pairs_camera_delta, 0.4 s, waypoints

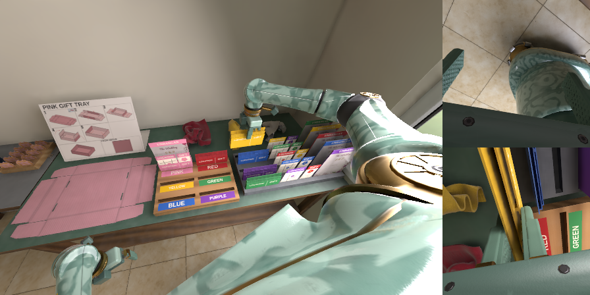R 121 -57 669, 0 66 75, 18 73 -65, 13. L -383 441 543, 0 67 74, 85 -39 35, 110. Base. Head -32 48. Camera 1435, 0 -67 -74

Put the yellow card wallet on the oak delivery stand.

R: position x=-105 y=+27 z=-50 rotation rx=+0.0 ry=+0.1 rz=-0.1 grip=-3 | L: position x=+0 y=+0 z=+0 | base forward=+0 left=+0 turn_left=+0.0
